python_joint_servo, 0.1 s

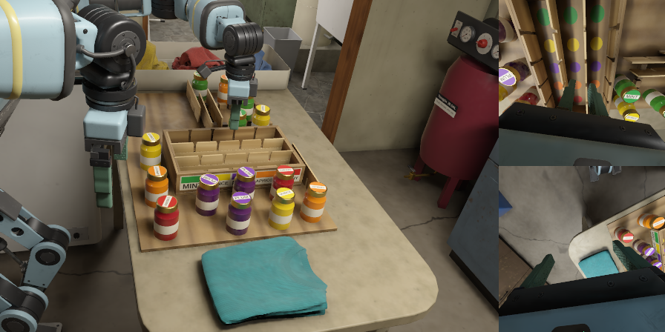R joints 17 123 31 124 124 -83 45, 379 -324 1040, 0 0 -100, 0 100 0, 110. L joints 127 25 -95 83 95 -88 57, 580 123 905, 3 1 -100, 1 100 1, 24. Torso joints 355. Base. Camera 505 -909 1470, 10 83 -55, 99 -3 13
right.servo_j([0.292, 2.140, 0.545, 2.168, 2.162, -1.455, 0.788])
right.gripper.move(0.110)
left.servo_j([2.218, 0.436, -1.657, 1.449, 1.650, -1.536, 1.000])
left.gripper.move(0.024)
torso.move(0.355)
base.move(0.000, 0.000, 0.000)

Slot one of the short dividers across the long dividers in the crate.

left.servo_j([2.219, 0.515, -1.642, 1.502, 1.648, -1.553, 0.816])
left.gripper.move(0.014)
